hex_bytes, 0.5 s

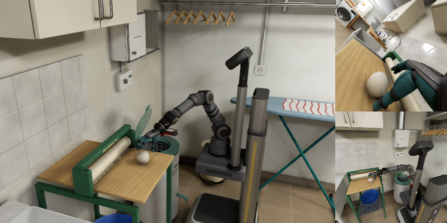R -105 729 1318, -34 89 -30, -67 -45 -59, 81, tips 13 -10 103, 18 89 104, 3 89 105. Camera 1683, 0 37 93, 100 -1 0

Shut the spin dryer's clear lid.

4554B757981869CAD3000800800800800800800800800800
